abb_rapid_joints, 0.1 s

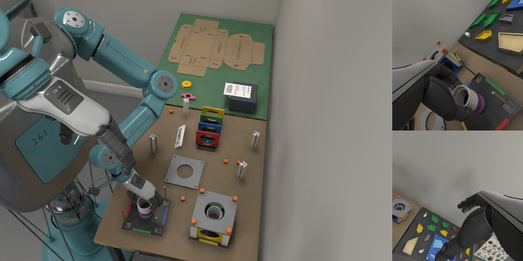R joints 119 32 -61 104 85 -115 68, 413 -138 592, 0 0 -100, 100 0 0, 96, tips 15 -12 123, 21 106 124, 4 106 125. L joints 60 16 -100 112 17 -98 104, 363 20 91, 0 4 -100, -100 -9 -1, 48, tips 15 -11 124, 21 -74 125, 4 -74 126. Torso joints 395. Base. Camera 663 -356 997, -23 61 -76, 92 39 3
T_ROB_R: MoveAbsJ [119.3,31.8,-60.5,103.7,85.4,-114.8,68.3], vmax, fine, tool0;
T_ROB_R: g_MoveTo 96.0;
T_ROB_R: Set_thumb [15.0,-12.0,123.1];
T_ROB_R: Set_index [21.2,105.6,124.3];
T_ROB_R: Set_middle [4.0,106.3,125.3];
T_ROB_L: MoveAbsJ [60.0,15.5,-100.4,112.2,16.9,-98.1,104.4], vmax, fine, tool0;
T_ROB_L: g_MoveTo 47.7;
T_ROB_L: Set_thumb [15.1,-11.1,124.3];
T_ROB_L: Set_index [21.1,-73.8,125.4];
T_ROB_L: Set_middle [4.4,-73.7,125.7];
Set_torso [394.6];
Set_base [0.0,0.0,0.0];

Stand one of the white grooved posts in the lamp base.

T_ROB_L: g_MoveTo 59.1;
T_ROB_L: Set_thumb [15.1,-9.1,124.3];
T_ROB_L: Set_index [21.1,-82.8,125.4];
T_ROB_L: Set_middle [4.4,-82.6,125.7];
